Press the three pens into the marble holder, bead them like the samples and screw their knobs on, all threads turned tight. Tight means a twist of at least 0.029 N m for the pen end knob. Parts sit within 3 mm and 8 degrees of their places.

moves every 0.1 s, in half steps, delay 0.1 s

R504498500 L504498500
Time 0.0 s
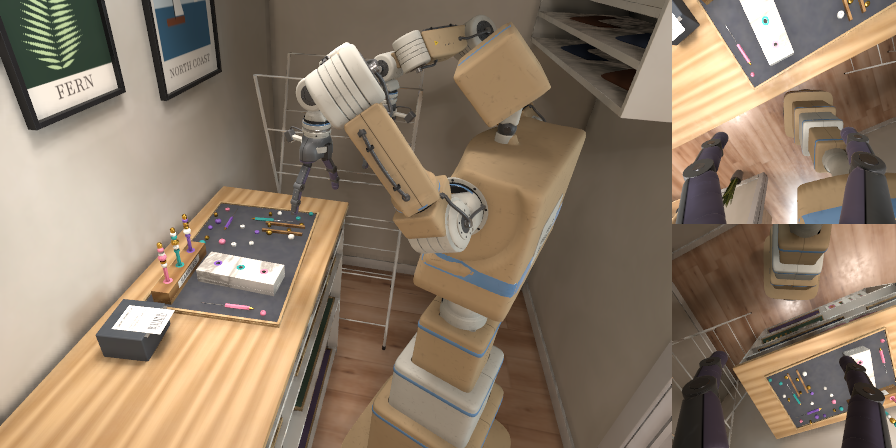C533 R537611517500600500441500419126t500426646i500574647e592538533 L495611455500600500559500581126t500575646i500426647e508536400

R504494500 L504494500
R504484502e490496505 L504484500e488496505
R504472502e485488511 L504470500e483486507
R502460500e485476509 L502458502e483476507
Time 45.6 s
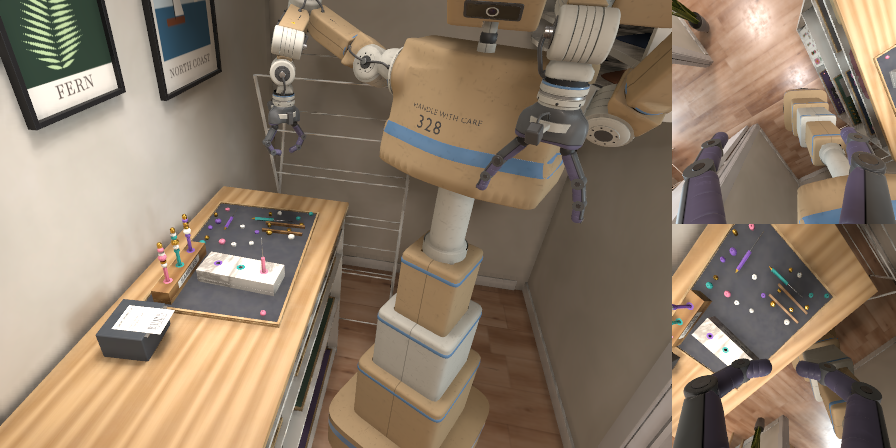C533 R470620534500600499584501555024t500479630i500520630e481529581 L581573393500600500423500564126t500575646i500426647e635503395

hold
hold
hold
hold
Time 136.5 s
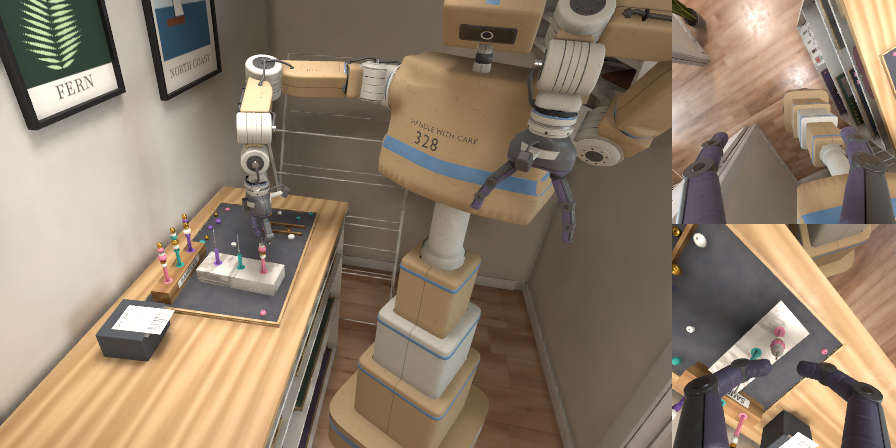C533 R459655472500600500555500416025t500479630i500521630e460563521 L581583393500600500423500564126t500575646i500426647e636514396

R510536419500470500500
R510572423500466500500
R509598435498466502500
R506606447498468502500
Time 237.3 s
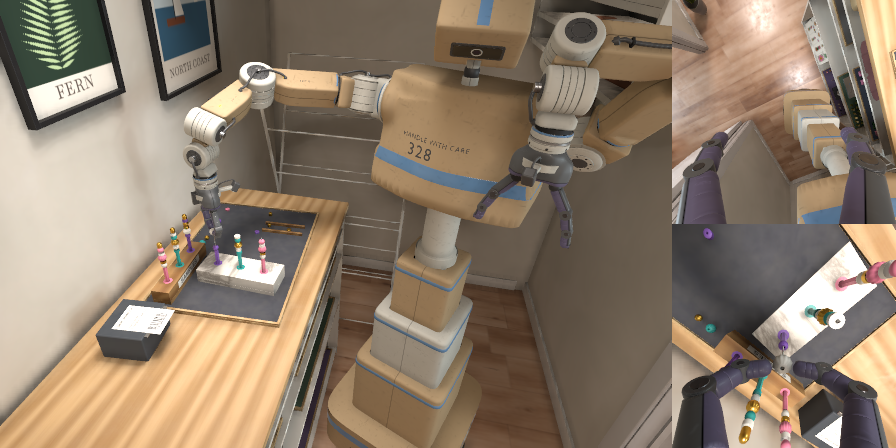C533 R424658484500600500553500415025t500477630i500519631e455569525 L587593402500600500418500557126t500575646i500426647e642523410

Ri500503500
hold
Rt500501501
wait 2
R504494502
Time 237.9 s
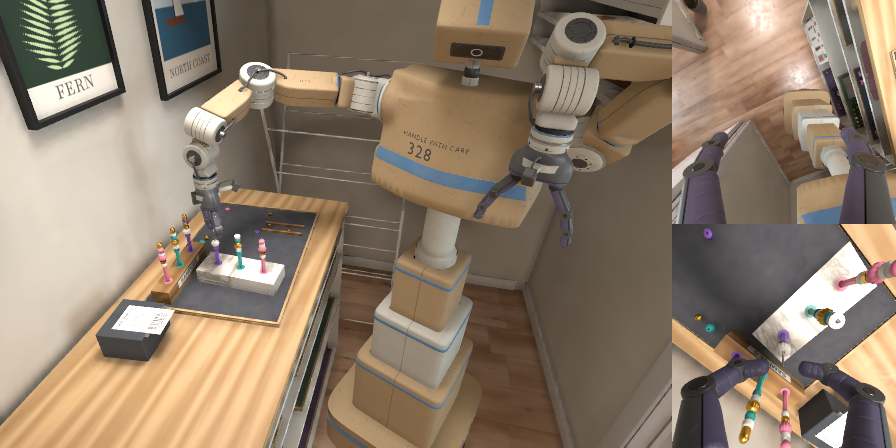C533 R424658484500600500553500415029t500477630i500523631e455569525 L587593402500600500418500557126t500575646i500426647e642523410

R507486508
R507478517500496500500
R516474545500486500500
R524480576500476500500
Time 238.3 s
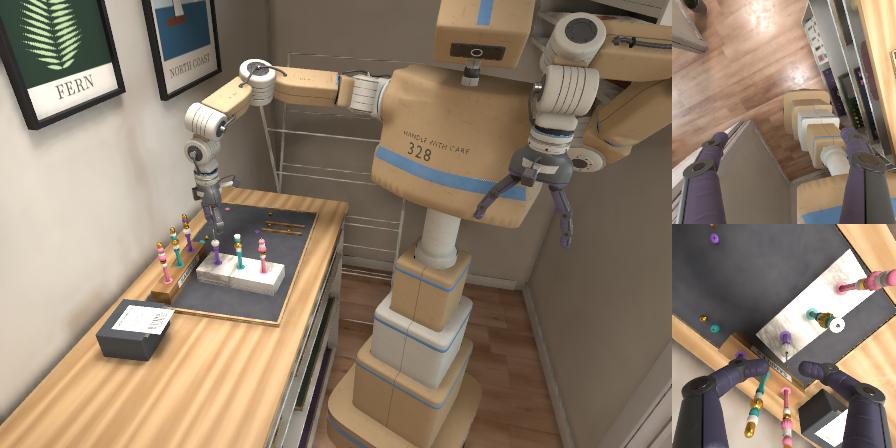C533 R426655488500600500557500418029t500477630i500523631e454566531 L587593401500600500418500557126t500575646i500426647e642523410

R540502597500468500500
R556528604500462500500
R570550595500460498500
R579566586502460498500
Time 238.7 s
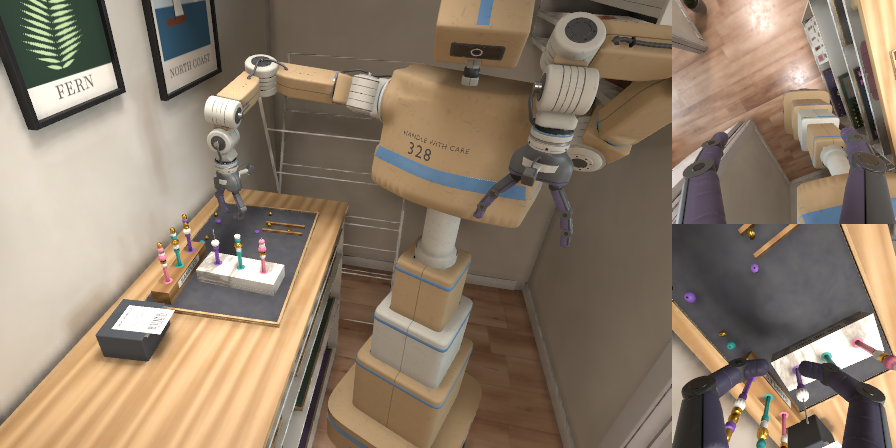C533 R436661510500600499577500436029t500477630i500523631e455571556 L587593402500600500418500557126t500575646i500426647e642523410

R585574582502460500500
R585572582500460500500
R587568585500460498500
R587560585500460498500
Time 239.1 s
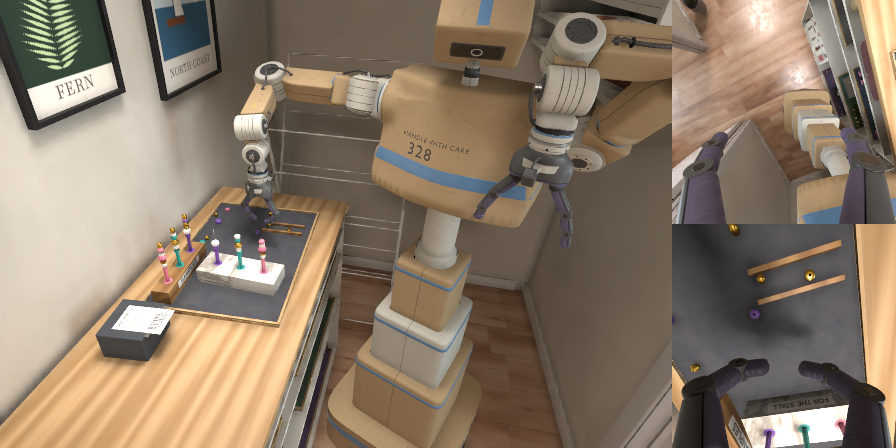C533 R454677528500600500593500463029t500477630i500523631e461579573 L587593402500600500418500557126t500575646i500426647e641523410

R578550578500464500500
R567540567498472500500e528504546
R546528545500482500500e514496521
R524518522500490500500e500496504
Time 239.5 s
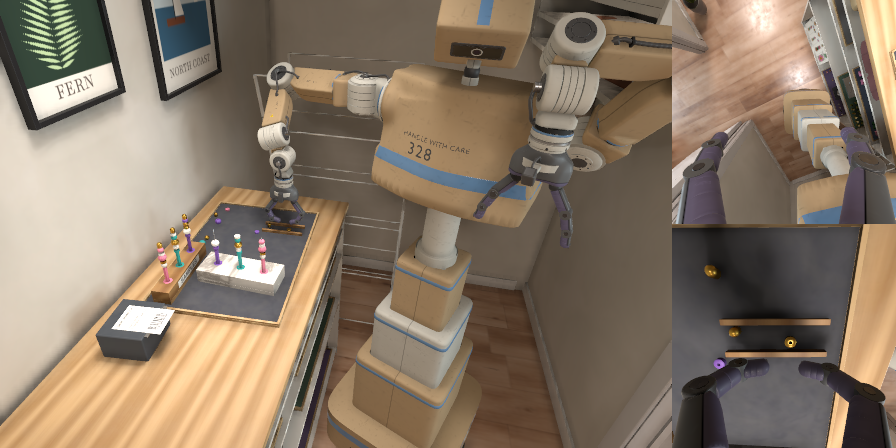C533 R468687542500600500599500484029t500477630i500523631e467580583 L587593402500600500418500557126t500575646i500426647e641523410

R508508505
R504502504
hold
hold
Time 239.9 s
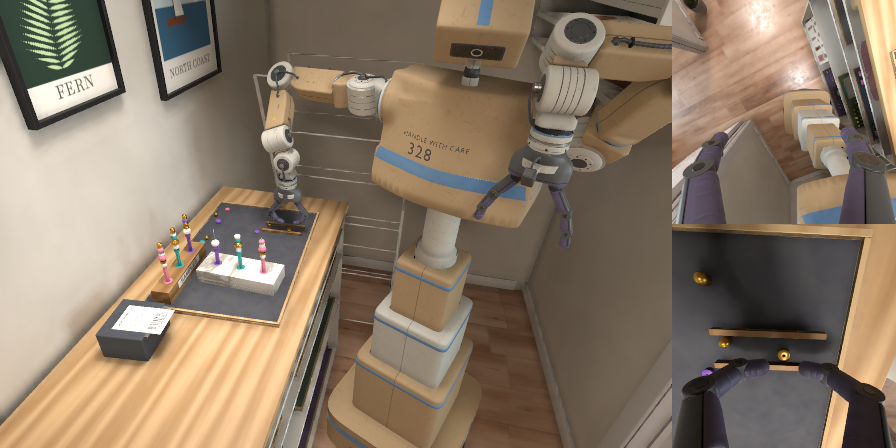C533 R469689543500600500599500485029t500477630i500523631e467580583 L587593402500600500418500557126t500575646i500426647e641523410

R502506500i500499500
R502518500t500501500
R500524500
R502526500
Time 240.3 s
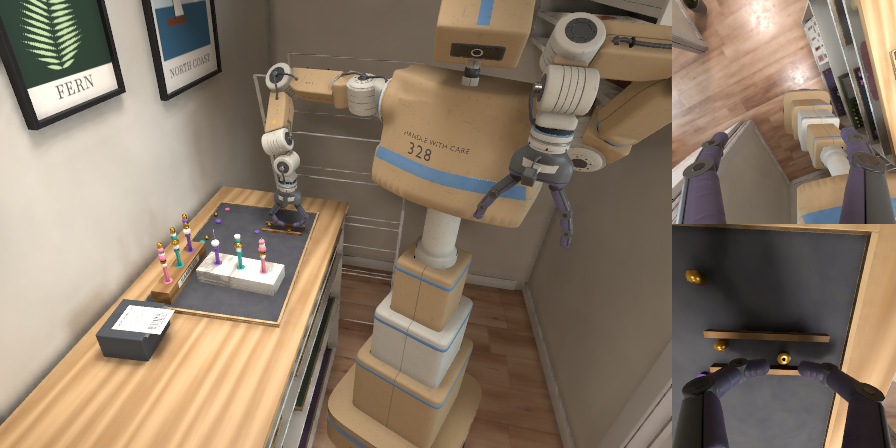C533 R469692543500600500599500485028t500477630i500522631e465581580 L587593402500600500418500557126t500575646i500426647e641523410

R502522500
R504514502
R504504500
R504502500
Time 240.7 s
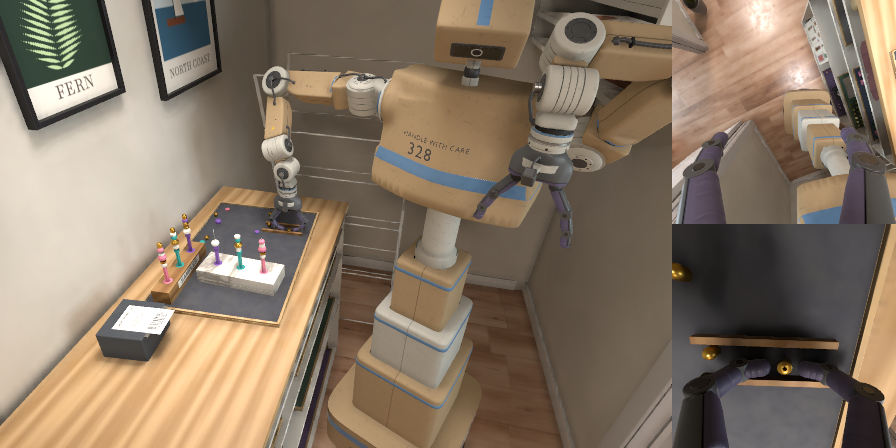C533 R469696543500600500599500485028t500477630i500522630e464582578 L587593402500600500418500557126t500575646i500426647e641523410

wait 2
Rt500504501i500496501
hold
Rt500504500
Rt500504500i500495500
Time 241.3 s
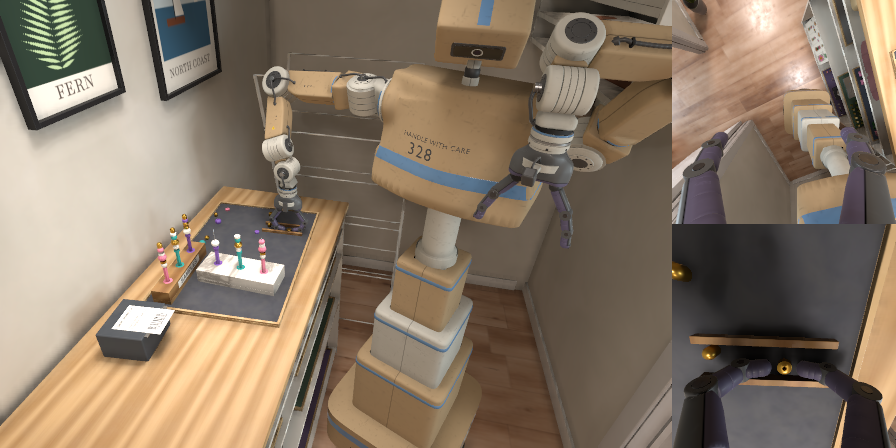C533 R469696543500600500599500485024t500479630i500520630e464582578 L587593402500600500418500557126t500575646i500426647e641523410

Ri500495500
Rt500498500
Ri500495500
hold
